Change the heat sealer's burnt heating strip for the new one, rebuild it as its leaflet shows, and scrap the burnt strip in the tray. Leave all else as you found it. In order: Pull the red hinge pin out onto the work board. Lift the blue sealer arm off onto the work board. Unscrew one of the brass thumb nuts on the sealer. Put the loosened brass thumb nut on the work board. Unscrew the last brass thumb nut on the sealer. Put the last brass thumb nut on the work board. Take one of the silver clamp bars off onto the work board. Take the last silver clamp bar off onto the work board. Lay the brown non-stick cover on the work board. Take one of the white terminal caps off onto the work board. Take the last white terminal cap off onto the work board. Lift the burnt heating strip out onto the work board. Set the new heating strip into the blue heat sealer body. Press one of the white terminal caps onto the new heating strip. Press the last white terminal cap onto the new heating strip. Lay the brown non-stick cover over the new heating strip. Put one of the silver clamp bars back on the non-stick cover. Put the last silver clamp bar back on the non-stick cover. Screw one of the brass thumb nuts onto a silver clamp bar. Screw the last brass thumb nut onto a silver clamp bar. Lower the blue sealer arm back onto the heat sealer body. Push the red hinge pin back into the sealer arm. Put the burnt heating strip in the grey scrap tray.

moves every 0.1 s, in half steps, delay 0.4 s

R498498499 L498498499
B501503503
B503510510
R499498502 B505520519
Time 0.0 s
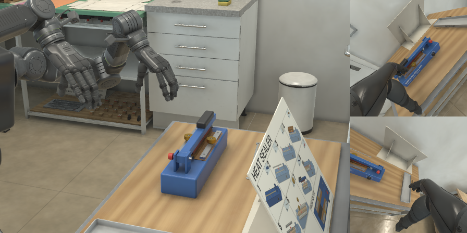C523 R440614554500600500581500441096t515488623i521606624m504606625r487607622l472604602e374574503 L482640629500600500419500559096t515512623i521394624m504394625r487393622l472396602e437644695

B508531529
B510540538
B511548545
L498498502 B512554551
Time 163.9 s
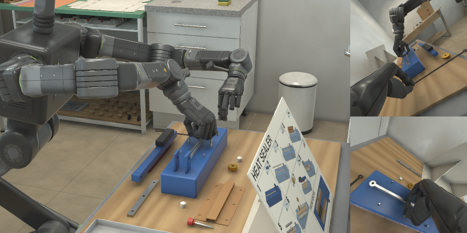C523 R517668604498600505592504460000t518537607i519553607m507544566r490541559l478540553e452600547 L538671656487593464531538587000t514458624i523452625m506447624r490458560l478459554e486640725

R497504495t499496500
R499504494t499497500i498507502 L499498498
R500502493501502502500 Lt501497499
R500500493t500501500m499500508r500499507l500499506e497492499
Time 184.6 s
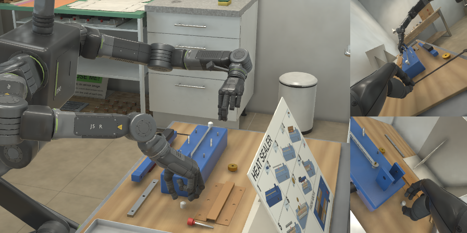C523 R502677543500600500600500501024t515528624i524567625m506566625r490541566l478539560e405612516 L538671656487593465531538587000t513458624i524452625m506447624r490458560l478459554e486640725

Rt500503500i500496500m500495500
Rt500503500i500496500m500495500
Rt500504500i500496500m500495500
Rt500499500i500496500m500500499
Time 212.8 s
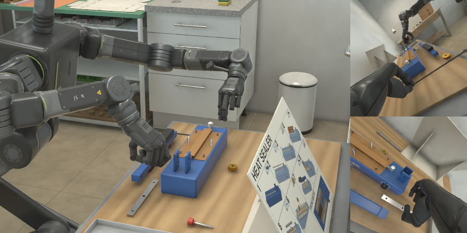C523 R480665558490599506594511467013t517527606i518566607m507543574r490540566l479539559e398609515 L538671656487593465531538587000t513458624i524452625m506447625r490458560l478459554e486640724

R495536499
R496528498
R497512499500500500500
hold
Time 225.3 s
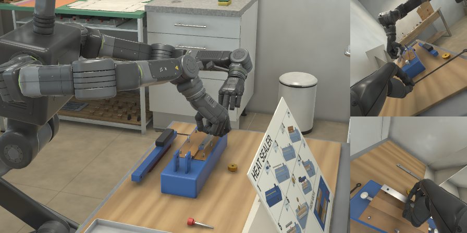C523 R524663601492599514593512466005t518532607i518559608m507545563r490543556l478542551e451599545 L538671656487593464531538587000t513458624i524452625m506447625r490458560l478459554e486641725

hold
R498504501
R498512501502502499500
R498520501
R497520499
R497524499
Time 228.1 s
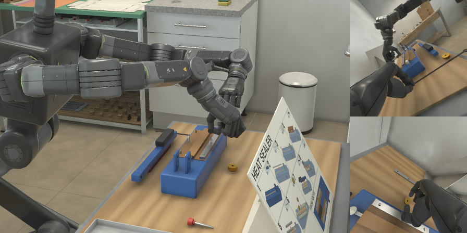C523 R536664599498600510594505467013t518527606i517566608m507543573r490541564l478538557e454601549 L538671656487593464531538587000t513458624i524452625m506447625r490458560l478459554e486640725

R581536480487502482500l500501500
R559528486489502486500
R533514492
hold
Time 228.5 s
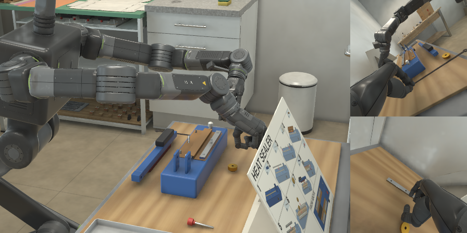C523 R556674594509600500594492467013t518527606i517567607m507543574r490541566l479538559e462609560 L538671656487593464531538587000t513458624i524452625m506447625r490458560l478459554e486640725

hold
Li501498500
hold
hold
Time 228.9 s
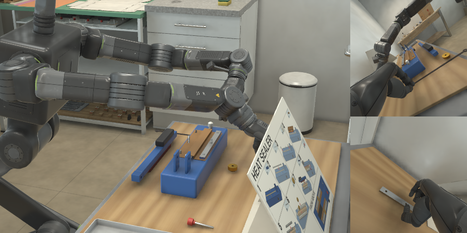C523 R569680591517598493593482467013t518527606i517567607m507543574r490541566l479539559e467617571 L538671656487593464531538587000t513458624i523452625m506447625r490458560l478459554e486640725

R499510498
R499520498
R499524498
R497520499
R497514499
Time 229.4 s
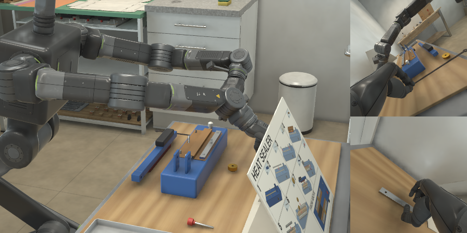C523 R570680591518598493592481467013t518527606i517567607m507543574r490541566l479539559e467617571 L538671656487593464531538587000t513458624i524452625m506447625r490458560l478459554e486640725

R497510499t499503500i500498500
R497506499t500505500i501495500
R496504498
Rt500503500i500495500
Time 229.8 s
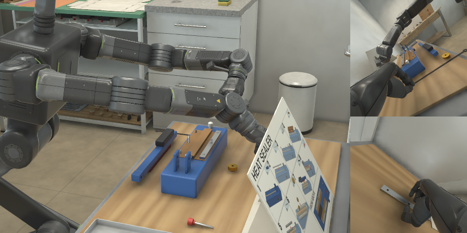C523 R570684591518598493592481467013t518527606i517567607m507543574r490541566l479539559e467620572 L538671656487593464531538587000t513458624i524452625m506447625r490458560l478459554e486640725

Rt500502500i500495500
R497500499t500501500
Rt500497500i501495501
Rt500501499i500499499
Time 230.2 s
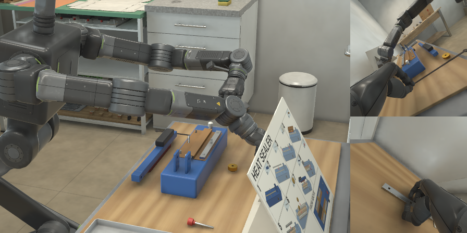C523 R570686591518598493592481467008t518530607i518563607m507543574r490541566l479539559e467621572 L538671656487593464531538587000t513458624i524452625m506447625r490458560l478459554e486640725

Rt500503498i500497498m500500498r500500498l500500498
Ri500498498m500500497r500500497
Rt501504498i501496498m500500497l501500497
Rt500504498i501494498m500500497r500500497
R497490499t500505498m500500497r500500497l501501498
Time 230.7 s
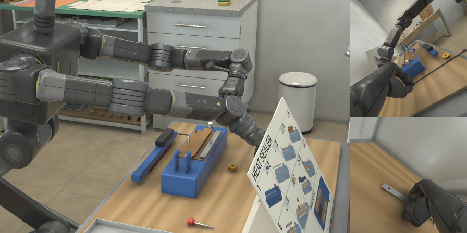C523 R570686590518598493592481467006t517530606i518558608m507543574r490541566l479539559e467621572 L538671656487593464531538587000t513458624i524452625m506447625r490458560l478459554e486640725

R497472499i501493497m500500497l500500498
R497444499t500506497i501492496m500500497r500500497l500500498e499468494
R496414500t501508496i502491496m500500497l500501498e497450490
R494392501e495442491
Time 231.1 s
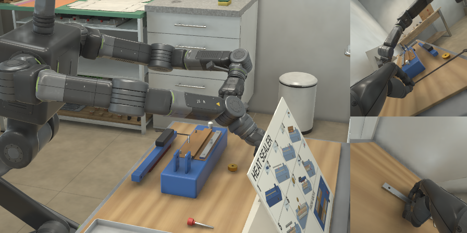C523 R570686591518598493592481467005t518532607i518559608m507544570r490540563l479539556e467621572 L538671656487593464531538587000t513458624i524452625m506447625r490458560l478459554e486640725

R494380501m500500497r500501497l500501498e491440493
R493372500
R494372501
R494374501m500501499r500501499l500501499
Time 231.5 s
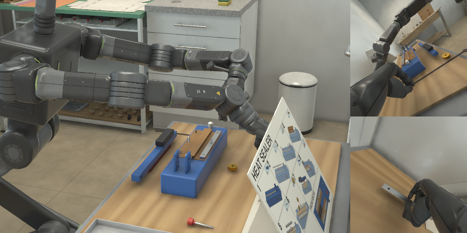C523 R570675591518598493592481467004t517532607i519559608m507544566r490540560l478540554e467616570 L538671656487593464531538587000t513458624i524452625m506447625r490458560l478459554e486641725

R494374501
R494374501e494448522
R494374501r500501499e494450529
R489380502e493454527
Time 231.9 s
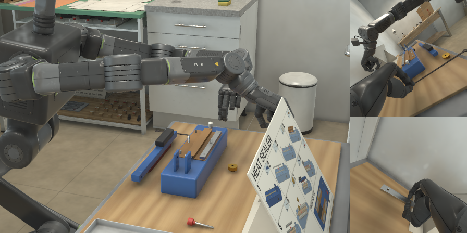C523 R569651591518598493592481467004t517532607i519558609m507544564r490541557l478541552e465604568 L538671656487593464531538587000t513458624i524452625m506447625r490458560l478459554e486640725

R480396502e492460518
R475428505e488468507
R475462505
R465498507
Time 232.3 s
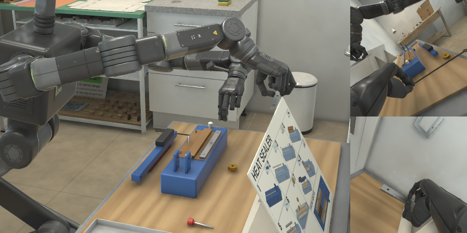C523 R568627591518598493592481467005t517532607i519558609m507545563r490542556l478542551e463594571 L538671656487593464531538587000t513458624i524452625m506447625r490458560l478459554e486641725

R444524512
R424546517
R410566521
R407574523e470504441
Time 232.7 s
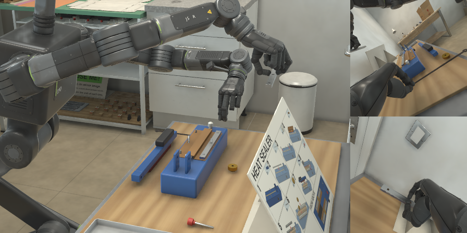C523 R564616592518598493592481467005t518532607i519558609m507545563r490543556l478542551e461587572 L538672656487593464531538587000t513458624i524452625m506447625r490458560l478459554e486641725

R405578524e473506451
R406580525e476506459
R406582525
R408578524
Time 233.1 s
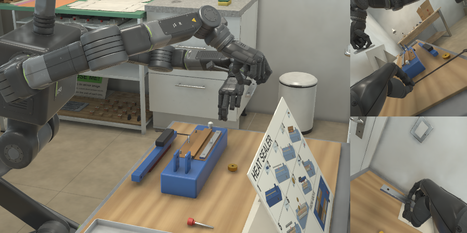C523 R550625596519598493592480467005t518532607i519558609m507545563r490543556l478542551e455586560 L538671656487593464531538587000t513458624i524452625m506447625r490458560l478459554e486641725

R408580524
R408578524e497520483
R408578524e504522491
R419572520e507524496
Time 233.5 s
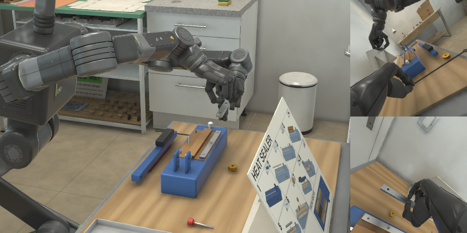C523 R533641600519598493592480467005t518532607i519558609m507545563r490543556l478542551e450587551 L538671656487593464531538587000t513458624i524452625m506447625r490458560l478459554e486640725

R441562514e510528497
R466542509e510522501
R484520505e506510503
hold
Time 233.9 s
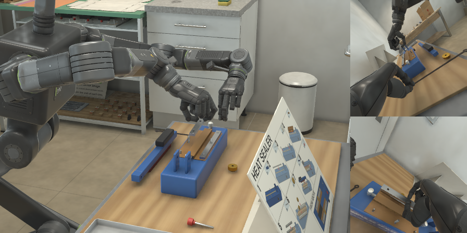C523 R515656605519598493592480467005t518532607i519558609m507545563r490543556l478542551e449591548 L538671656487593464531538587000t513458624i524452625m506447625r490458560l478459554e486640725

R498496501500498500500
hold
hold
Rt502509495 Li500498500
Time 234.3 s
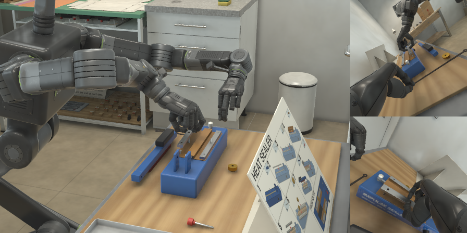C523 R509664606518598493592481467005t518532607i519558609m507545563r490543556l478542551e451595548 L538672656487593465531538587000t513458624i524452625m506447625r490458560l478459554e486641725

hold
hold
R499500498502504499500
R498504497505506497500
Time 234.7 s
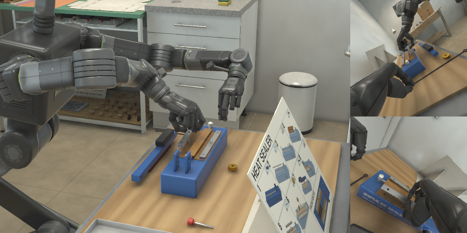C523 R509664607518598494593481468005t518532607i519558609m507545563r490543556l478542551e451595547 L538671656487593464531538587000t513458624i524452625m506447625r490458560l478459554e486640725

R499510498505506497500
R499514498
R497518499 Li501498500
R497520499 Li501498500
